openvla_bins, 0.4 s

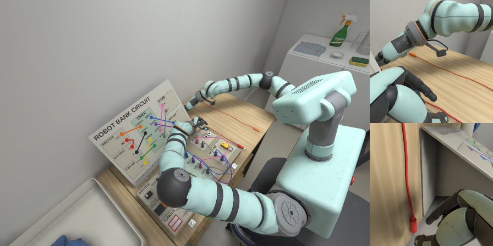R -3 -90 977, -48 9 87, -66 61 -43, 12, tips 13 22 105, 13 56 105, 5 36 62. L 110 15 825, 79 32 53, 20 68 -71, 12, tips 13 -22 104, 13 -56 105, 5 -37 62. Base. Camera 1568, -9 -64 -77

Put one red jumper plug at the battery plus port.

121 132 133 128 128 128 36 128 128 128 128 128 128 128 128 128 128 128 128 128 128 128 36 128 128 128 128 128 128 128 128 128 128 128 128
